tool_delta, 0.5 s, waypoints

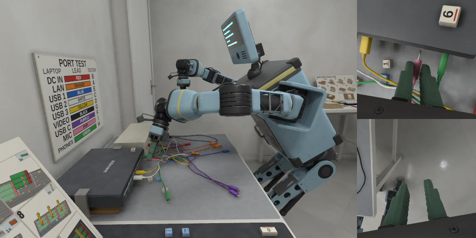R 23 191 1309, -3 100 -2, -33 0 94, 23. L -123 341 735, -32 87 -37, 1 39 92, 11. Base. Camera 398, -1 25 97, 100 3 0

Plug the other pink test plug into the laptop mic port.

R500500500 L512500504497499499489
